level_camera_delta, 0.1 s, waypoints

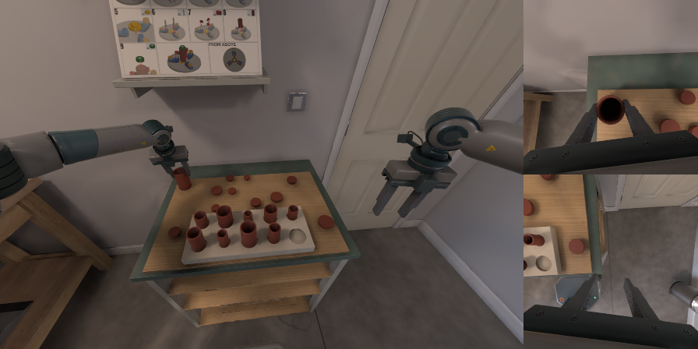R 378 412 329, 0 100 0, 99 0 -10, 62. L -368 504 615, -8 94 34, 97 0 23, 57. Base. Camera 595, 0 64 77, 100 0 0

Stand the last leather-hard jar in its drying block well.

R500500501 L510480500500500500499 B500500500
